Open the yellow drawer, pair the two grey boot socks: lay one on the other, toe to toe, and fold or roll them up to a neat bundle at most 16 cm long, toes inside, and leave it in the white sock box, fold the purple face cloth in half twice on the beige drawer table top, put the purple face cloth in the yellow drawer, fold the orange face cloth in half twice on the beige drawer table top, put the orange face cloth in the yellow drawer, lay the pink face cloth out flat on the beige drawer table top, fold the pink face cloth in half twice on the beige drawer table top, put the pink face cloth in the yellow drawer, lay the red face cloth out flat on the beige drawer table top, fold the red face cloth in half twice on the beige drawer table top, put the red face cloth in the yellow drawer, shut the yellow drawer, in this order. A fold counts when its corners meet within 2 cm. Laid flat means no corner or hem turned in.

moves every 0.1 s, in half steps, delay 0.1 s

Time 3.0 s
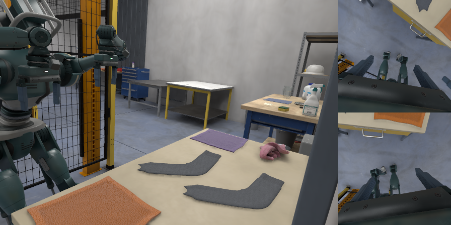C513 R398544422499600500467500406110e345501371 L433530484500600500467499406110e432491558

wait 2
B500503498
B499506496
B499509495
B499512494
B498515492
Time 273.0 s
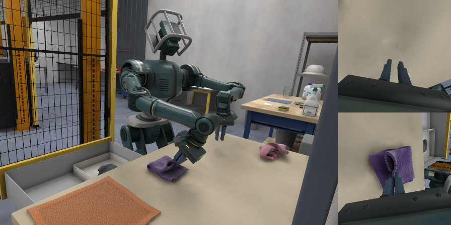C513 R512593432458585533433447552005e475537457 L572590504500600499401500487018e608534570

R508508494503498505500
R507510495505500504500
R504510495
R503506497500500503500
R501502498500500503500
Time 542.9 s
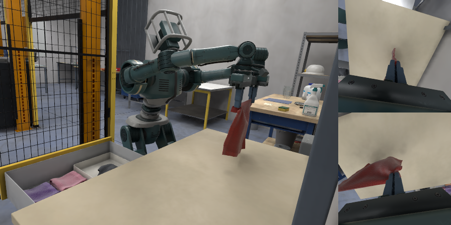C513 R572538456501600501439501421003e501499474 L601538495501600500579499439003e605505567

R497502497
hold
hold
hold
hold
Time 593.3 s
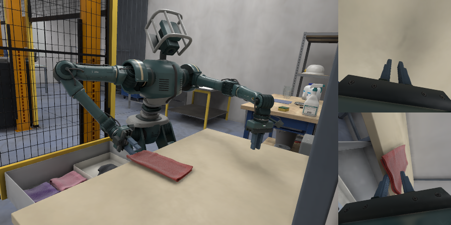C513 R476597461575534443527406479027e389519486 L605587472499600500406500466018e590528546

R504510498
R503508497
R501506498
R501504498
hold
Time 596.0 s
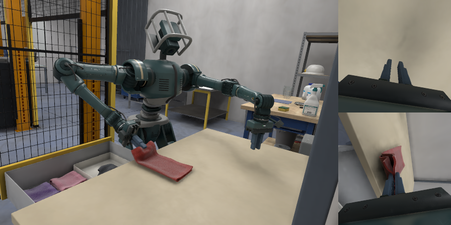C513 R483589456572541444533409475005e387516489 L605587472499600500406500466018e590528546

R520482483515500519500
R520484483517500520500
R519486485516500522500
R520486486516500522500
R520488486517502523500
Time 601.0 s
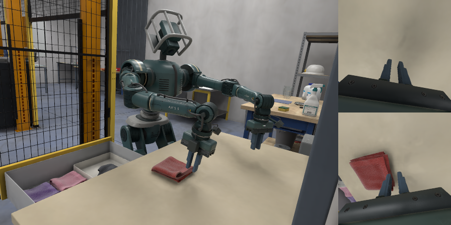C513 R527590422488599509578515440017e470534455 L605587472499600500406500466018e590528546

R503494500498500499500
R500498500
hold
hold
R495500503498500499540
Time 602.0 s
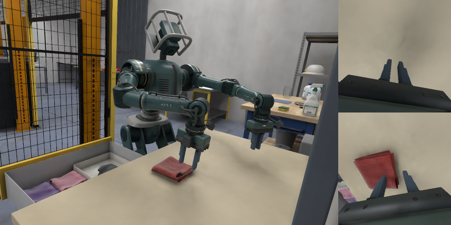C513 R523589425493600506579509439049e460534454 L605587472499600500406500466018e590528546

R474498520497500495500
R474504520497500495500
R474504520497500495500
R474506520495500496500
R476510519495500496500
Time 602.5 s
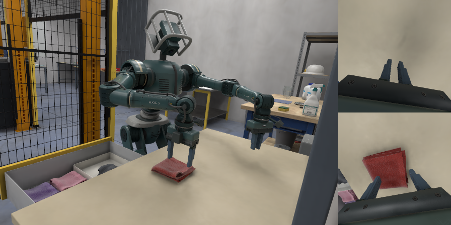C513 R516589431498600502579503439077e447534453 L605587472499600500406500466018e590528546

R478514516
R484516512
R491514508501500498500
R496508505
R497504500500500500500
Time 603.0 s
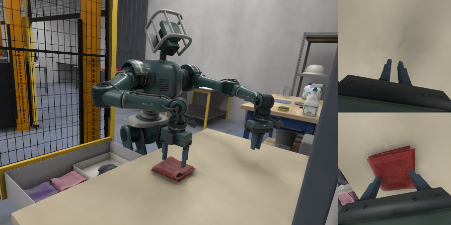C513 R512592434500600500579500439077e440535455 L605587472499600500406500466018e590528546

hold
hold
R502508501
R502514501
R502518501
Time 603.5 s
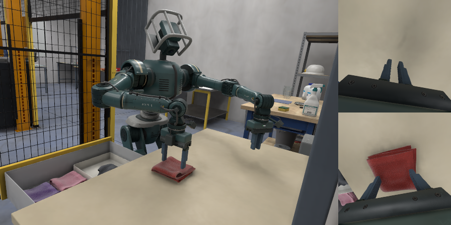C513 R512594434500600500579500439077e440536455 L605587472499600500406500466018e590528546

R503518500
hold
R500504500
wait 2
R500502500
R500504500
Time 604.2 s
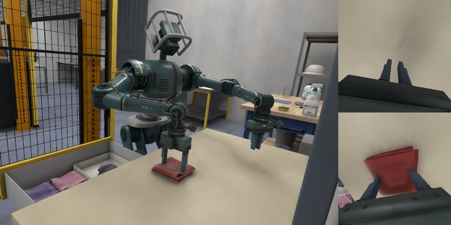C513 R512596434500600500579500439077e440537455 L605587472499600500406500466018e590528546

R500508500
R500508500
R500506500
R500506500
R500508500
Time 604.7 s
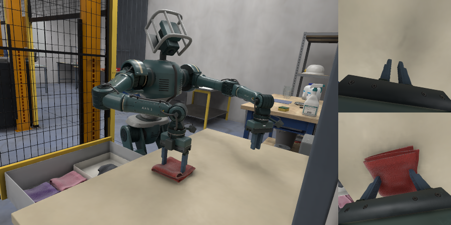C513 R512597434500600500579500439077e440537455 L605587472499600500406500466018e590528546

R500508500
R500508500
R500508500
R500510500
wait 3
R500508500500500500490
R500510500500500500490
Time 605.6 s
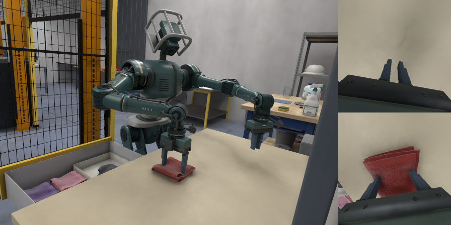C513 R512598434500600500579500439077e440538455 L605587472500600500406500466018e590528546

R500510500500500500490
R499508502502500501490
R499510502502500501490
R500510500500500500490
R500510500500500500490
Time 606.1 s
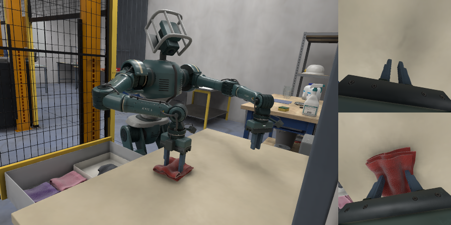C513 R512598434500600500579500439056e440538455 L605587472499600500406500466018e590528546

R497510500500500503490
R497510500500500503490
R499510502500500500490
R499510502500500500490
R497510500502500501490
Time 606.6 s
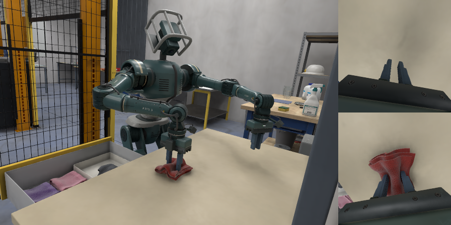C513 R512598434500600500579500439031e440538455 L605587472499600500406500466018e590528546

R500510500502500501490
R500510500500500500490
R500510500500500500490
R498510499502500501490
R497510500502500501490
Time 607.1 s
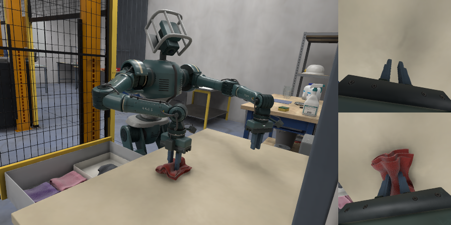C513 R512598434500600500579500439020e440538455 L605587472500600500406500466018e590528546

R497510500500500500490
R498510499500500500491
R500510500500500500491
hold
hold
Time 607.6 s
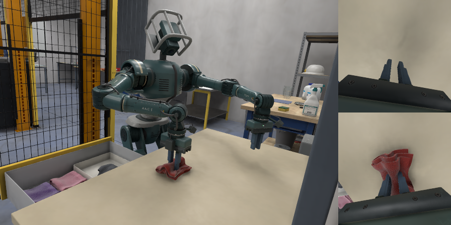C513 R512598434500600500579500439018e440538455 L605587472499600500406500466018e590528546

hold
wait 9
R497494500
R493484499502500501500
R484472497
R474464496
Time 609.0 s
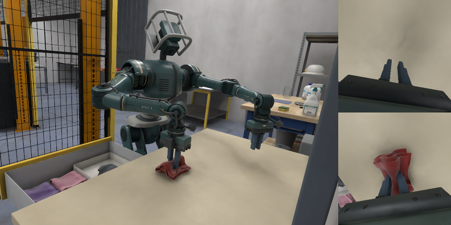C513 R511595434500600500579500439017e439537455 L605587472499600500406500466018e590528546

R459468496
R447478493
R441482491
R440484492
R442484494
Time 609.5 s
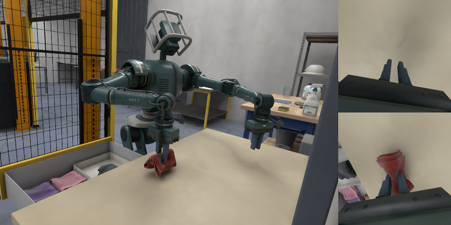C513 R497588432500600500579500439017e426533458 L605587472499600500406500466018e590528546

R442486494
R440490495
R439498500
R439502502
R438504504
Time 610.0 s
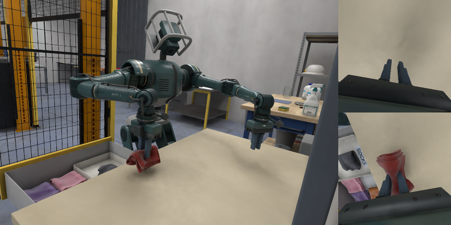C513 R482586432500600500579500439017e415530462 L605587472499600500406500466018e590528546

R438504504
R439504502502500501500
R439504502
R438504504
R439504505
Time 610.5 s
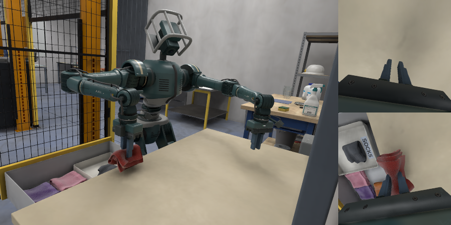C513 R466587432500600501579500439017e403526470 L605587472499600500406500466018e590528546

R439504505
R438504504
R438506504
R442516505
R447524506
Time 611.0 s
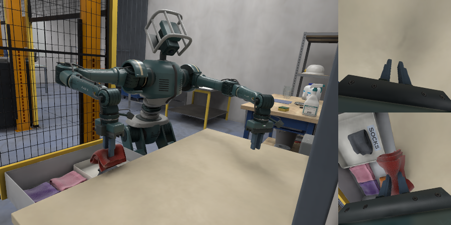C513 R449588434500600501579501439017e393521480 L605587472499600500406500466018e590528546

R448530508
R450532509
R448534508e483490525
R450536509e484494524
R462540507
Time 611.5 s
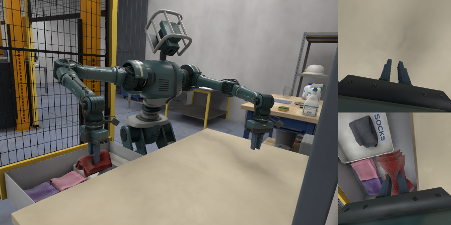C513 R435597436500600501579501439017e388517487 L605587472499600500406500466018e590528546

R475548504
R485556502
R490560502
R493562502
R496560502
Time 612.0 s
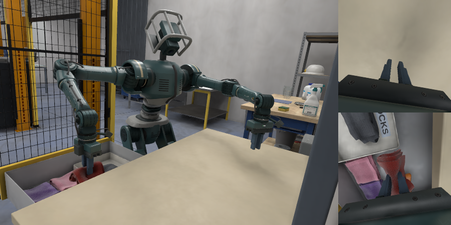C513 R430613437500600501579501439017e389518486 L605587472499600500406500466018e590528546

R500560500
R501558498
R500548500
R500534500
R500518500
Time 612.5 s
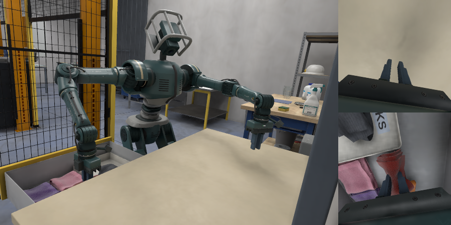C513 R430626437500600501579501439017e392522481 L605587472499600500406500466018e590528546

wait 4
R500500500
R501502498
R504506498
R504508498
R504510498
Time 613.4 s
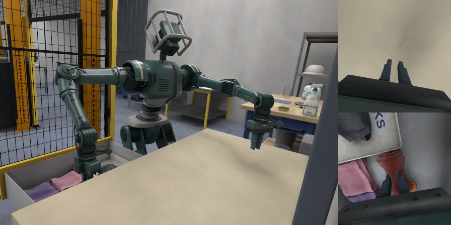C513 R430628437500600501579501439017e394524479 L605587472499600500406500466018e590528546

R504510498
R504510498498498499500
R504510498
R503510500
R503512500
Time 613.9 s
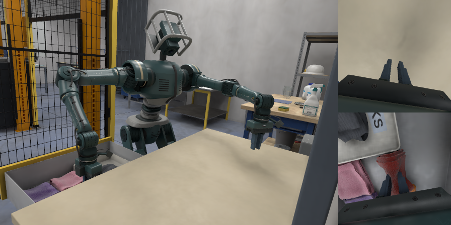C513 R431631436500600500580500440017e395525478 L605587472499600500406500466018e590528546

R499512502
R496510502
R493508505
R493508505
R493508505
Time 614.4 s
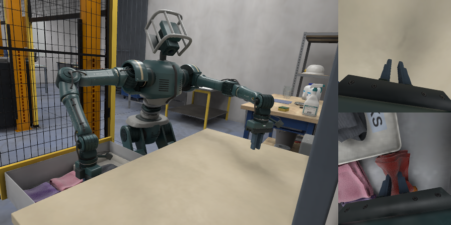C513 R431633437500600500580500440017e395526478 L605587472499600500406500466018e590528546

R495508503
R497508503
R502508501
hold
hold
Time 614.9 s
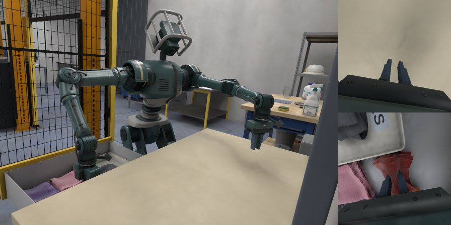C513 R430635437500600500580500440017e396526477 L605587472499600500406500466018e590528546

hold
hold
R500504500
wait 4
R500504500
hold
hold
hold
R500504500500500500540
R500504500500500500540
R500504500500500500540
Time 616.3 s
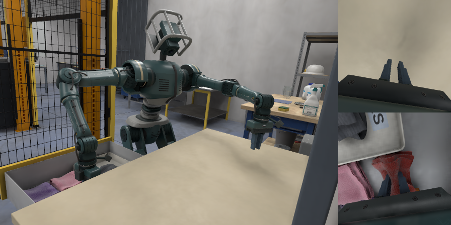C513 R430636437500600500580500440027e396526477 L605587472499600500406500466018e590528546

R502502501500500500540
R502502501500500500535
hold
hold
hold
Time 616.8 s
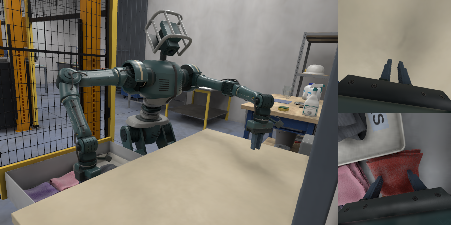C513 R430636437500600500580500439071e396527477 L605587472499600500406500466018e590528546

hold
hold
hold
R500504500
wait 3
R500504500
hold
hold
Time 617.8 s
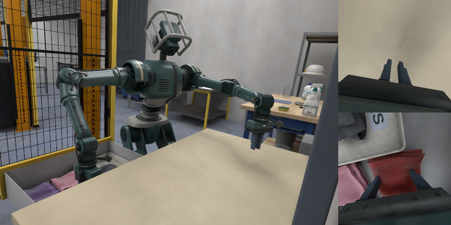C513 R430636437500600500580500439079e396527477 L605587472499600500406500466018e590528546

hold
hold
R500504500
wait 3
R500496500
R498488499
R500478497
R500470497
R500466500502502501500
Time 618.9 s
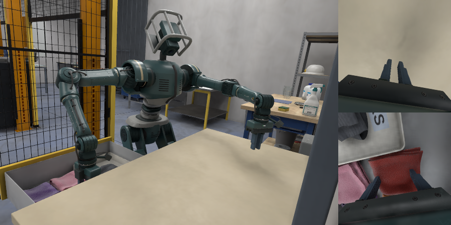C513 R430634437500600500580500440080e395526478 L605587472499600500406500466018e590528546

R499466502
R499466502
R499466504
R499466504
R500468503
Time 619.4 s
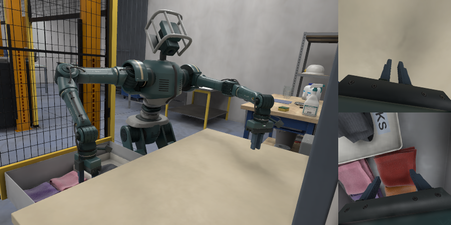C513 R430625438500600500579501439080e392521481 L605587472499600500406500466018e590528546

R497474503
R500482503
R500490500
hold
hold
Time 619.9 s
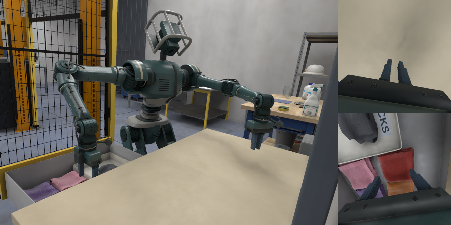C513 R429618438500600500579501439080e390519484 L605587472499600500406500466018e590528546

hold
R496488505
R492472509500504500500
R490454515498506499500
R486446519498508499500
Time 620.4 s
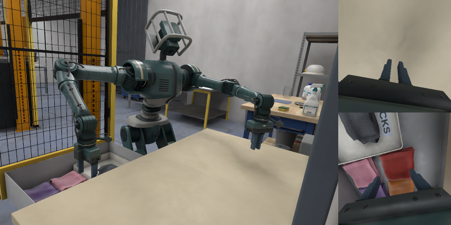C513 R428614440500600500578500437080e389517486 L605587472499600500406500466018e590528546

R480448523498512499500
R476456527500518497500
R471472533500524497500e479476548
R464486538500530494500e479478554
R463492539498532493500
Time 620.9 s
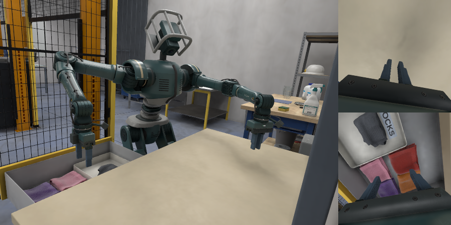C513 R422603447502600499567498426080e383509498 L605587472499600500406500466018e590528546

R461490541498534493500
R461490541498534493500
R460490539500534494500
R461490538500532494500
R463490539498532493500
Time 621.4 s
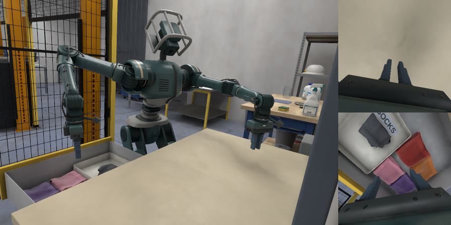C513 R411600459507600495537493408080e379501516 L605587472499600500406500466018e590528546

R463490539498532493500
R461492538498532493500
R463496536499532492500e498492560
R464498538501532490500e499498558
R465500536501532490500e501500554
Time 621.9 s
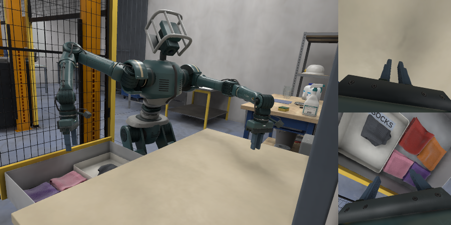C513 R402598468512599491510490401080e379498528 L605587472499600500406500466018e590528546

R467502535501532490500e503500545
R467504535502532489500e505492537
R467504535502532489500e509486529
R467504535502532489500e510482525
R467504535501530490500e512474513
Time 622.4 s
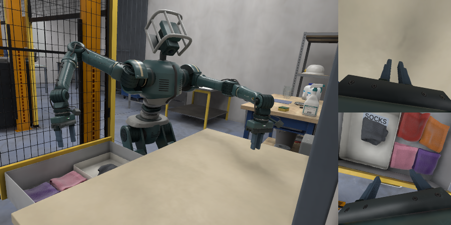C513 R393599477519597487479491403080e380496540 L605587472499600500406500466018e590528546

R465504533501530490500e514464496
R465504533502532489500e513464488
R467512532501530490500e508482491
R471522527501528490500e499506502
R475540523502526489500e488530505
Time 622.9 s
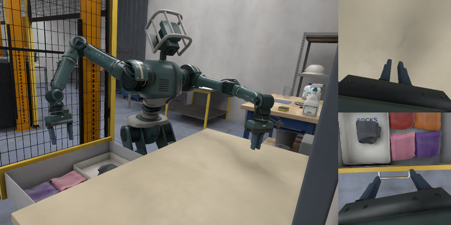C513 R383602487524595481450496414080e383490541 L605587472499600500406500466018e590528546

R483554517502522491500
R495562506502514494500
R505558497501508496500
R511548494
R511534494
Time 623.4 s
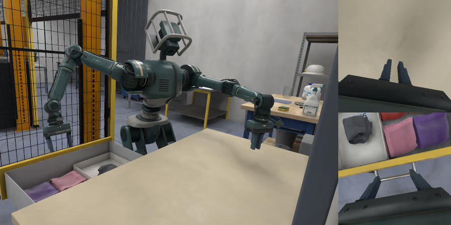C513 R381616488528594479439500420080e379500540 L605587472499600500406500466018e590528546

R507518495
R501506498
hold
hold
R504498495
R508498494500502500500
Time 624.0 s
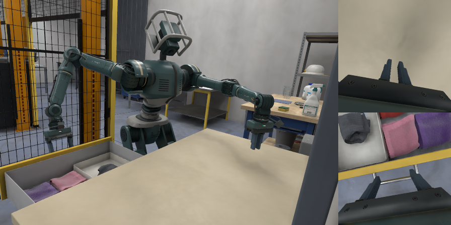C513 R383619488527594479439500420080e378504537 L605587472499600500406500466018e590528546

R509500492
R509500492
R512500489498500499500
R515500489
R522500484
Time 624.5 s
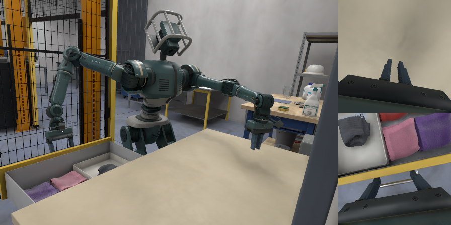C513 R385619486527594479439500421080e378503535 L605587472500600500406500466018e590528546

R524500481498500496500
R528500480e499500483
R530500478497500497500e500498479
R532500475497500497500e500500479
R535500472497500495500e499504480
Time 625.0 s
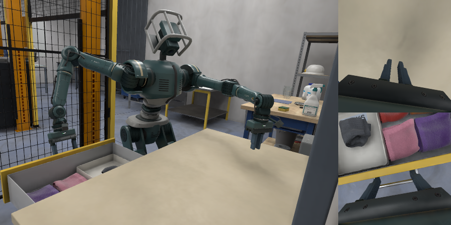C513 R391619481528593477439499421080e378502531 L605587472500600500406500466018e590528546

R538500472497500495500
R539498471497500495500
R541498469
R541498469497500495500
R541498469
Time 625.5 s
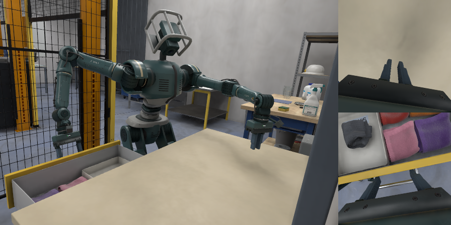C513 R400619474531592476439500421080e378503525 L605587472500600500406500466018e590528546

R542498468495500496500
R542498468495500496500
R541498469497500495500
R541498469497500495500
R543498469497500495500
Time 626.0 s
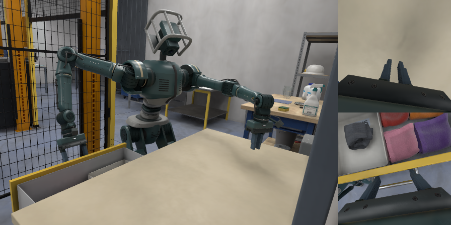C513 R409619467534590473439500421080e378504517 L605587472500600500406500466018e590528546

R543498469497500495500
R541498469
R541498469495500496500
R541498469495500496500
R541498469497500495500
